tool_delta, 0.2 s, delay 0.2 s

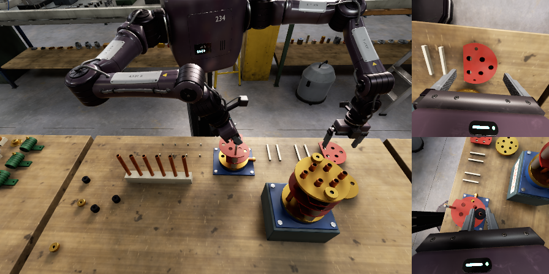R 88 520 455, 49 87 12, 24 0 -97, 24. L 539 666 533, 0 100 -7, 100 0 -5, 110. Base. Camera 736, -3 75 67, 100 4 0

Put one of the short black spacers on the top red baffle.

R494500509500499500476 L500500500500500500500 B500500500
